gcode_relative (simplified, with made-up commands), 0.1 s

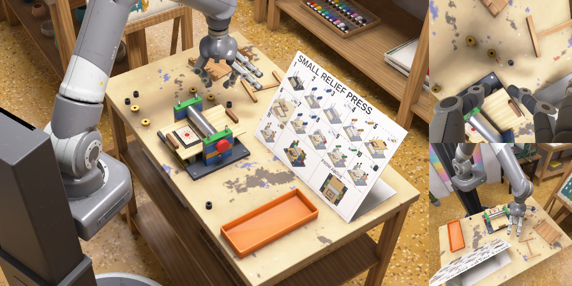R 645 -5 130, 0 -1 -100, 52 -86 0, 32, tips 0 -32 176, 30 125 157, 0 24 178, -30 124 157. Base. Camera -530 -834 1305, 57 41 -71, 58 -81 0

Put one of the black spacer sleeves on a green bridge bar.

G91 G1 X6.6 Y-1.8 Z-6.3 A0.0 B0.2 C-2.5 S24.7
M100 (thumb) 0.0 3.0 -0.1
M100 (middle) 0.0 1.3 -0.1
